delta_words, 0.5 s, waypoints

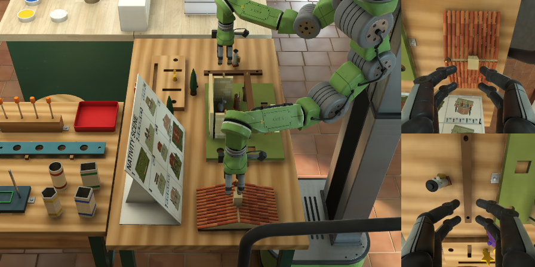R 102 1303 1700, 0 100 0, 2 0 -100, 29, tips 18 -22 147, 18 23 146, -18 22 147, -18 -22 147. L 106 1256 1020, 0 100 1, 2 1 -100, 41, tips 18 28 147, 18 -29 146, -18 -29 146, -18 29 147. Base. Camera 1383, 0 71 70, 100 -1 0

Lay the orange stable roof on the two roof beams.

R down 56 away 1 tipaway 0 close 1t500501500i500499500m500499500r500501500 L right 1 down 2 tipnear 1 close 1t500500500i500500500m500500500r500500500 B500500500
